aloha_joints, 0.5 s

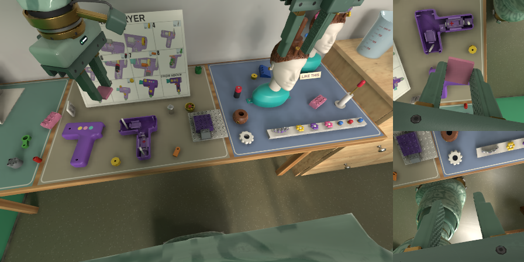R joints 133 52 -103 110 154 -119 97, 438 -243 351, 0 0 -100, 2 -100 0, 39. L joints 116 37 -94 108 141 -113 -3, 460 150 282, 0 1 -100, -94 33 1, 31. Torso joints 284. Base. Head -9 57. Camera 157 -11 545, 53 -8 -84, -15 -99 0
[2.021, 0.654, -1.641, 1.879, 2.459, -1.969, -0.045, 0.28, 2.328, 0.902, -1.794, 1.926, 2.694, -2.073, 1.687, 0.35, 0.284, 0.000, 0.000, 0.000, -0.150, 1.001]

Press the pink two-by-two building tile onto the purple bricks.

[1.860, 0.362, -1.688, 1.690, 2.227, -1.793, 0.116, 0.19, 2.327, 0.902, -1.794, 1.926, 2.694, -2.072, 1.687, 0.35, 0.284, 0.000, 0.000, 0.000, -0.150, 1.001]
